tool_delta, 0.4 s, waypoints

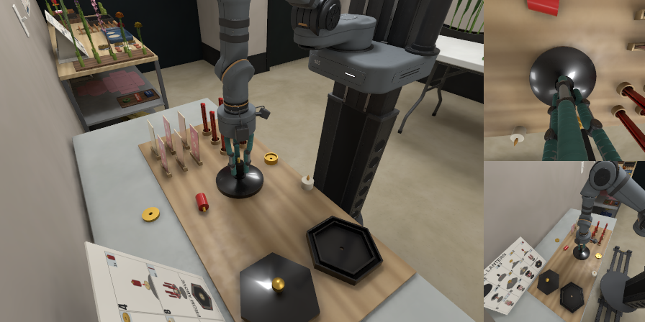R -25 528 615, 0 100 0, -96 0 29, 28. Base. Camera 594, -2 63 77, 100 3 0

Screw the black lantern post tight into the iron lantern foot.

R500501500500500604491 B500500500
